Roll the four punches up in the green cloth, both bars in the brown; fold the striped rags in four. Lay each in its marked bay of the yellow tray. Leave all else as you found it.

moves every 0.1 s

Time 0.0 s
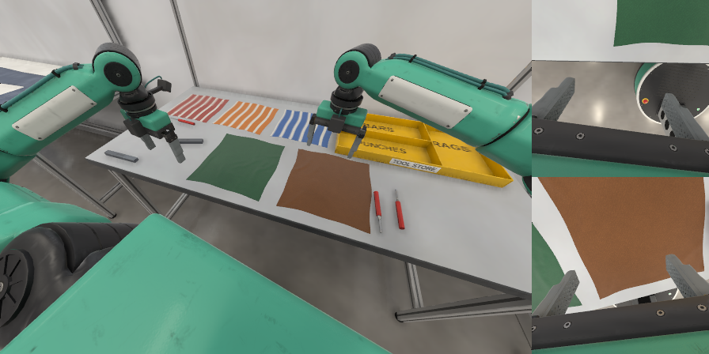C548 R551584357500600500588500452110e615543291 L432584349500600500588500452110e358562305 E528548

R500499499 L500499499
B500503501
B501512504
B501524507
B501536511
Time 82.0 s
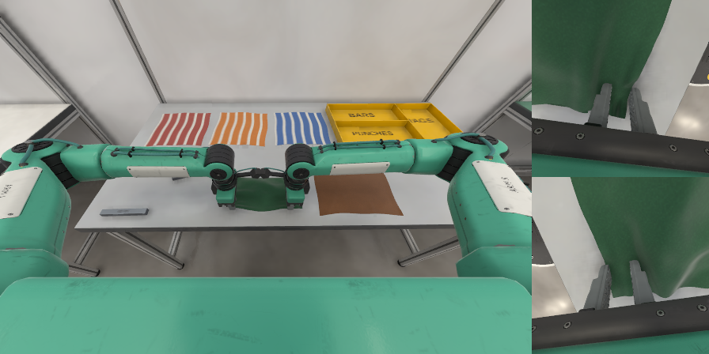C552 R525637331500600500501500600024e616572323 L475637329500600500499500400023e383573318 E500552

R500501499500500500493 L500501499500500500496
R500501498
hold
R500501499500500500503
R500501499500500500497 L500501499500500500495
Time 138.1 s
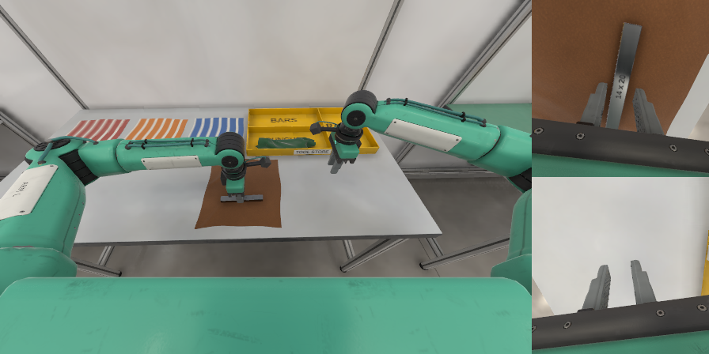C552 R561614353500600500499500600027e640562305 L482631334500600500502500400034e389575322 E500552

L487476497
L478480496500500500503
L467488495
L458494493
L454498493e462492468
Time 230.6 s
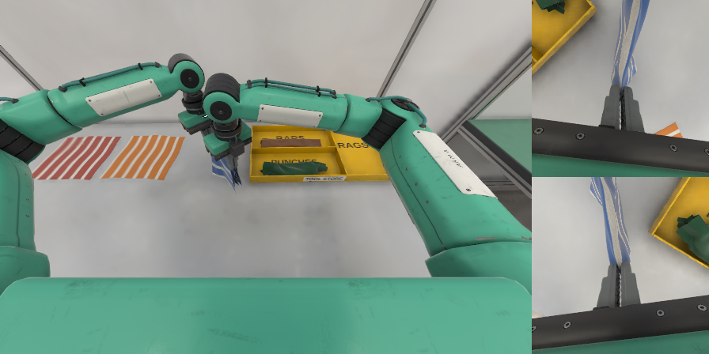C552 R480599343494600507574500567004e575560338 L461600362506600494426500433003e378552316 E500552

R521496501500484500500 L511497490500484500500
R521497501499484500500 L511496490499484500500
R521497502500484500500 L511496489499484500500
R520497502500484500500 L512497489500484500500
R519496501500483500500 L512497489500484500500
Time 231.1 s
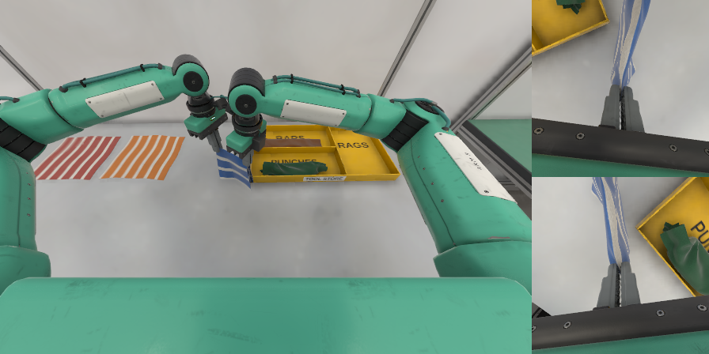C552 R491598344492600504550500587004e586560336 L467599356508600496450500413003e379551317 E500552

R519496502500483500500 L512497488500484500500e505494503
R519497503500484499500e518497496 L513497488500483500500
R518497503500484499500 L513496488500483500500
R518497503500484500500 L514496488500484500500
R517497503500484500500 L514497488500484500500
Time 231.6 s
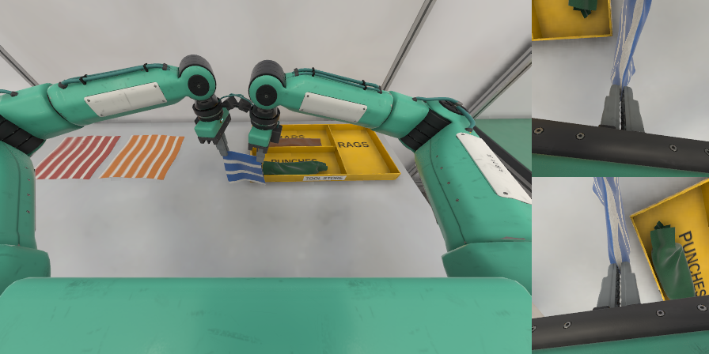C552 R501596346492600501520500598004e596559334 L474596350508600498480500402003e382548319 E500552

R517497503500484500500 L515497488500484500500
R516497503500484500500 L515496488500484500500
R514497503501485500500 L514496489499485500500
R510497502501489500500 L511498491499489500500
R507498501500492500500 L507499494500493500500
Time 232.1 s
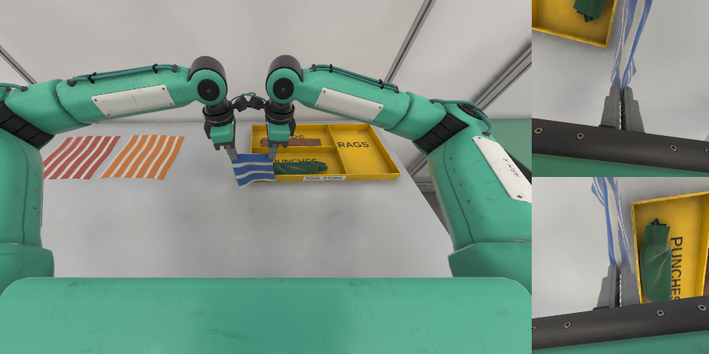C552 R509594348491600500493500600004e602559332 L481595345508600500507500400003e386546322 E500552

L503499496500496500500
L501499498
hold
hold
hold
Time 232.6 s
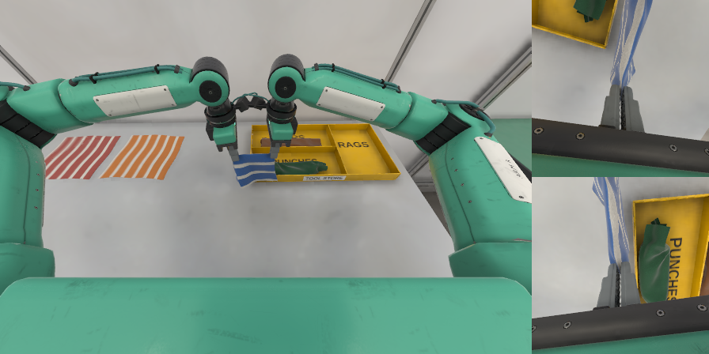C552 R510594349491600499489500599004e603559332 L482595344508600501511500401003e386546322 E500552

hold
hold
hold
hold
hold
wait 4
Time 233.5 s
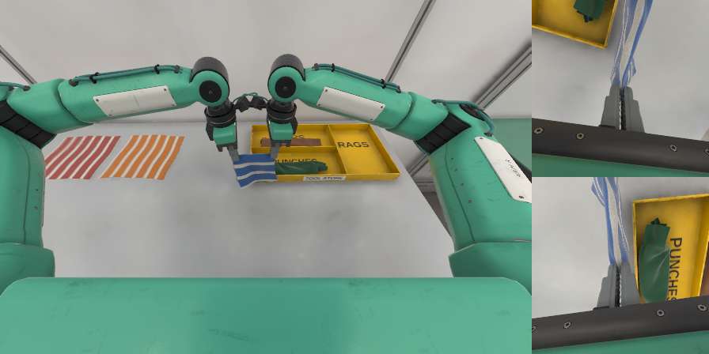C552 R510594349491600499489500599004e603559332 L482595344508600501511500401003e386546322 E500552

B500494498
B501482494
B502468489
B502456485
B502447482
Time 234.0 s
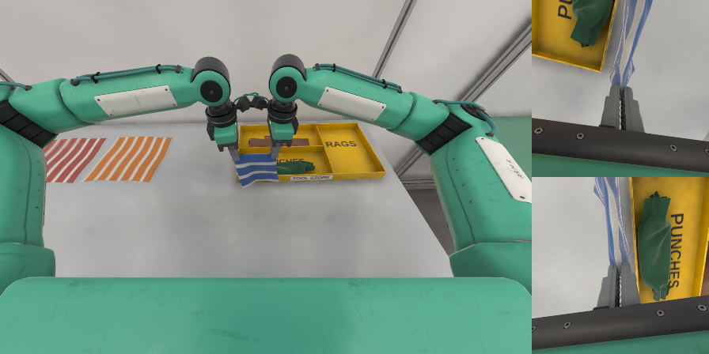C552 R511594349492600499490500599004e604559331 L483595344509600500511500401003e388546322 E500552

B502442480
B502440480
B502442480
B502447481
B502455484
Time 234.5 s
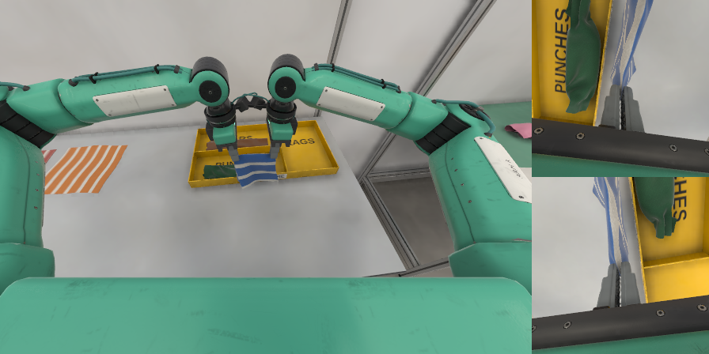C552 R509594348491600499489500599004e602559331 L481595344508600501511500401003e386546322 E500552

B502465488
B501478492
hold
hold
hold
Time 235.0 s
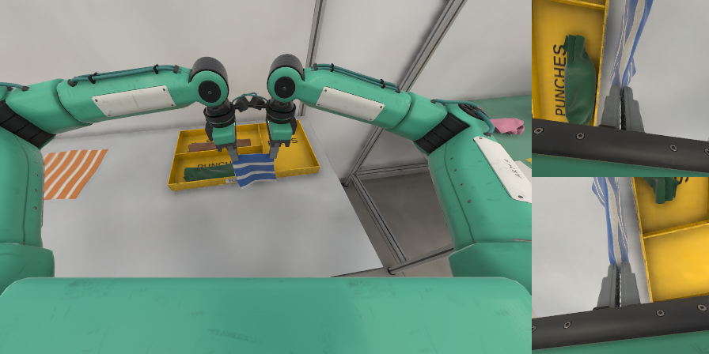C552 R509594348491600499489500599004e602559332 L481595344508600501511500401003e386546322 E500552

hold
hold
hold
hold
hold
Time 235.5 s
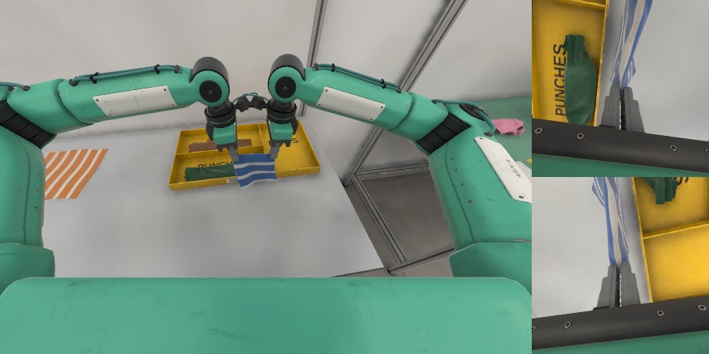C552 R510594349491600499489500599004e603559332 L482595344508600501511500401003e386546322 E500552

L500499499
hold
hold
hold
hold
hold
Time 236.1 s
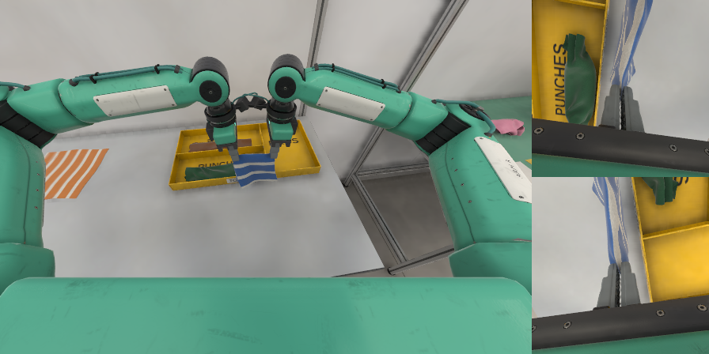C552 R510594349491600499489500599004e603559332 L482595344508600501511500401003e386546322 E500552

hold
R503499502 L503499502
R507499506 L506499506
R511499512 L511499511
R515500516500499500500 L515499515
R518500520 L518499520500499500500
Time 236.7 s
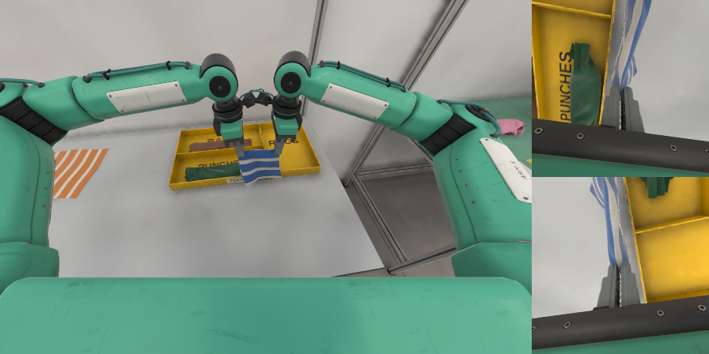C552 R514594354491600499489500599004e606560330 L486595349508600500511499401003e391546325 E500552

R521499523 L520499522
R522499524 L522499523501499500500
R522499524501499500500 L522499523
R521499524 L521499524501499500500
R521499525 L521499524e527498510
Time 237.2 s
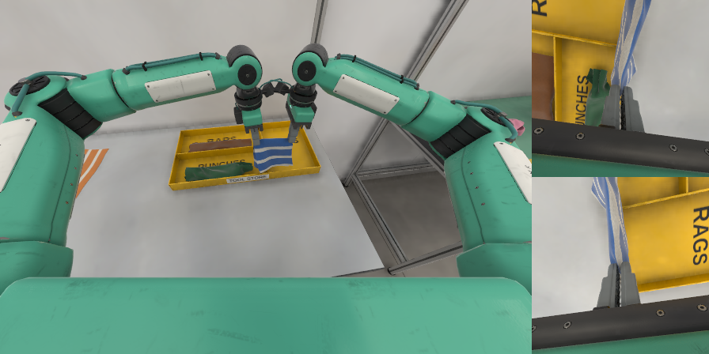C552 R526594367491600499488500599004e611560328 L498595362508600500512499401003e405547332 E500552

R520499526501499500500 L520499524501499499500
R519498526 L519498525
R516499527 L516499526501499500500
R514500528501499499500e496496502 L514500528502499500500
R511500529502499500500e493494504 L511500529503499500500
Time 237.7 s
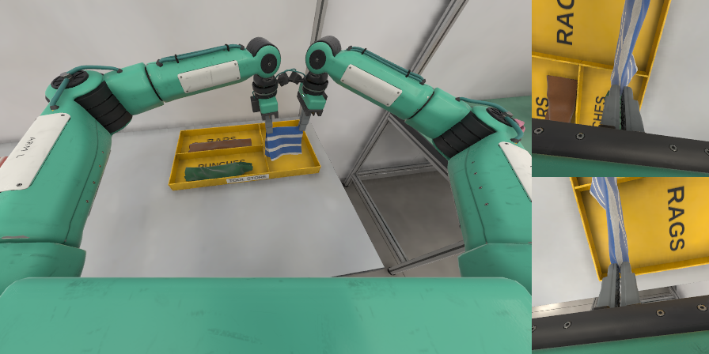C552 R536595383491600499486500599004e612559327 L508595377508600502514500401003e419546336 E500552

R508500531503500500500 L508500530503499500500
R505501531504500500500 L505500531503500500500
R502500532504500500500 L502500532504500500500
R500500532504500500500 L499500532504500501500e519500502
R498500532505500500500 L498501532505500501500e520497502
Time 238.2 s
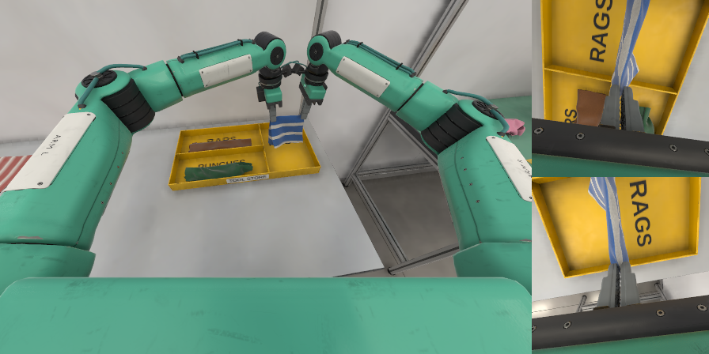C552 R539596400491599504486495599004e605558330 L511596395507600507514506401003e430546337 E500552

R498500532505500501500 L498501532505499500500
R498500532505500501500 L497500532504499500500
R497501532505500500500 L497501531504500501500
R498502531504500500500 L497501530505500501500
R498502527504500500500 L497502527505500500500
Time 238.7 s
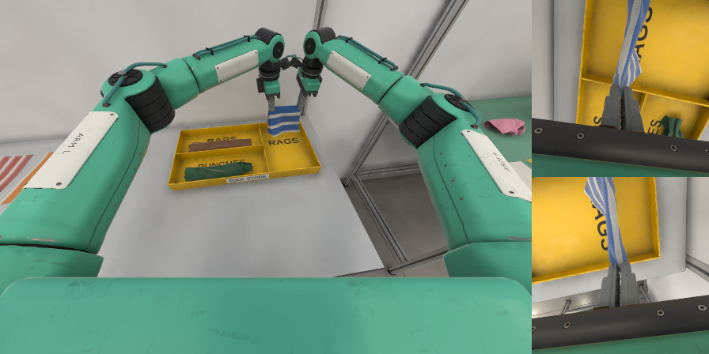C552 R538596419489599511486487598004e593556334 L510597413506599514514513402003e441547338 E500552

R498502522504500500500 L497502523504500500500
R498503518504500500500 L498503519503500501500
R498505515503501501500 L498505514503500501500
R499509510503501501500 L499509509503500500500
R499512504503500500500e495503502 L499513505503500500500
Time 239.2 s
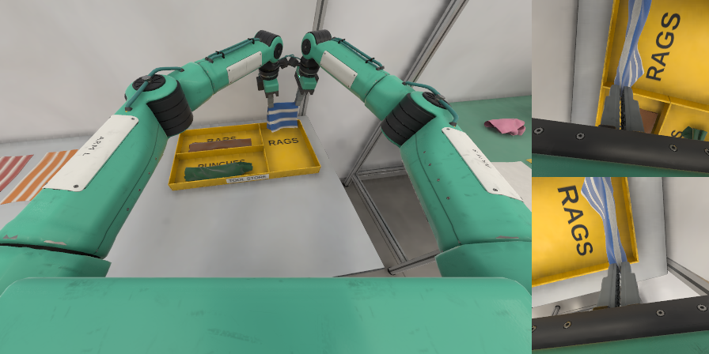C552 R537600429488598517487482597004e585557336 L510600423506598519514518403003e449549338 E500552

R499512501e497503500 L498512501
R499508500502500500500e498506499 L499509499502500500500
R499505499 L499505498
L499501498
hold
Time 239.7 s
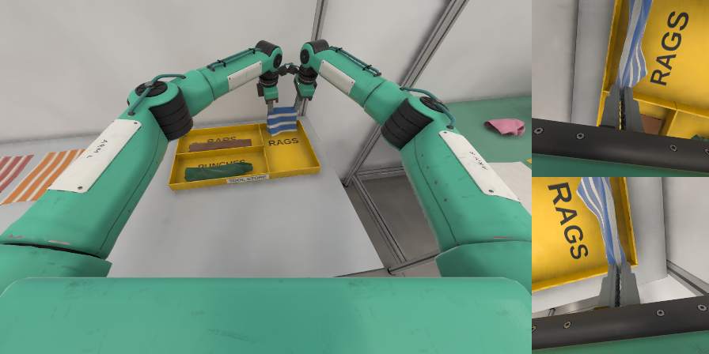C552 R537605430489597519486479597004e586559336 L510605424506597521514521403003e448552338 E500552

hold
hold
hold
R499498498 L498498498
hold
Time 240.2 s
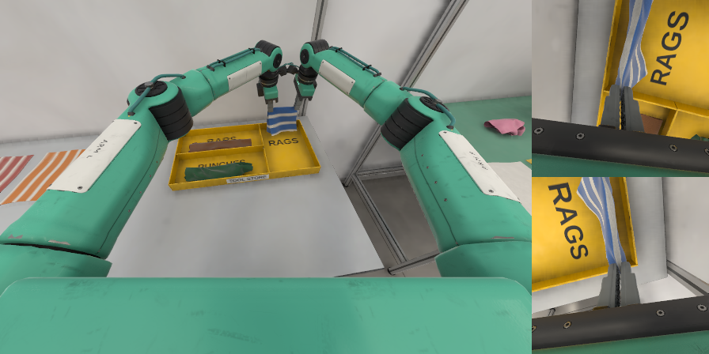C552 R537605430489597519486479597004e586559336 L509605424506597521514521403003e448552338 E500552

hold
L499499498
hold
R499499498
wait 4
R500502496 L499502495
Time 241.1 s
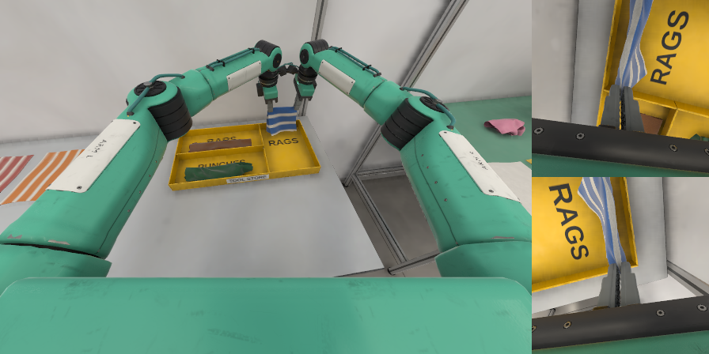C552 R537605429489597519486479597004e586559336 L509605424506597521514521403003e448552338 E500552

R501506493 L500506492
R501508491 L500509492
R501509491 L500509491
R501508490 L501507490
R501506488 L501506488
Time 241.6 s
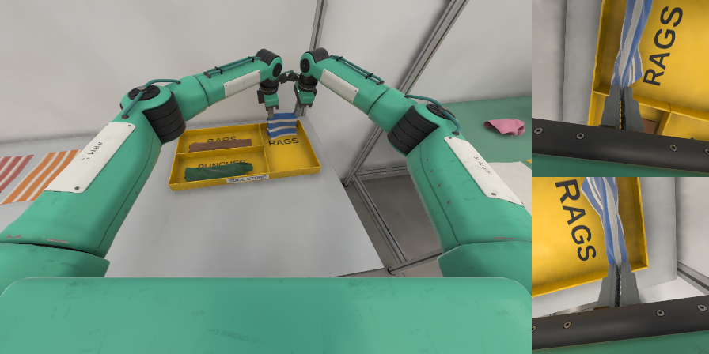C552 R538610425489597519486479597004e591562335 L510610419506597522514521403003e443554338 E500552

R501505486 L501506486501500501500
R501504485501500501500 L501505485e492499500
R502503485 L501503485
R502503485501499500500 L501502485501500500500
R501504485 L501504485
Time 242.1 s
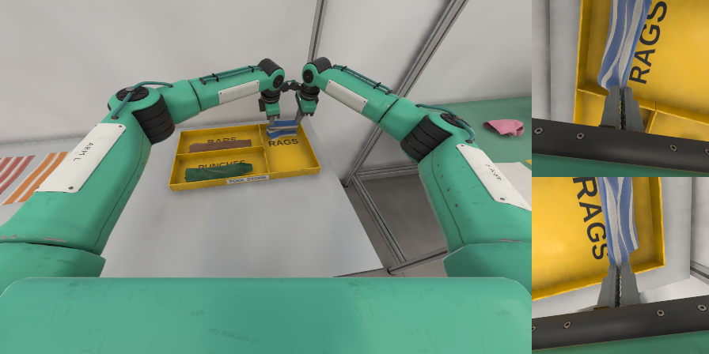C552 R538613418488597521486478596004e600566332 L511614413505597523513523403003e437555338 E500552

R501503485501500500500 L501503485
R502502485 L502503484501500500500
R502503485501500500500 L502503484
R501504484502500501500 L501504485501500500500
R502505484502500501500 L501506485502500500500e494501500
